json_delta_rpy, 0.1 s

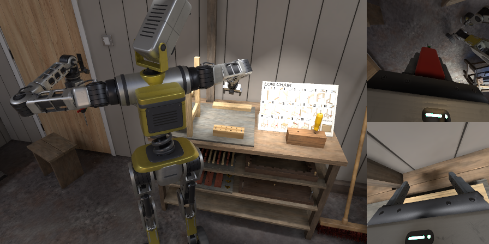R 524 -635 865, 58 -33 -74, -57 -82 -8, 101. L 356 339 1076, 0 0 -100, -87 -50 0, 42. Base. Camera -875 151 1620, 81 -24 -53, -31 -95 -4

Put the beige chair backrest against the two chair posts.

{"right": {"position": {"x": -1.2, "y": -2.7, "z": 0.1}, "rotation": {"roll": -1.2, "pitch": 0.7, "yaw": 0.4}, "grip": 0.91}, "left": {"grip": 0.29}}
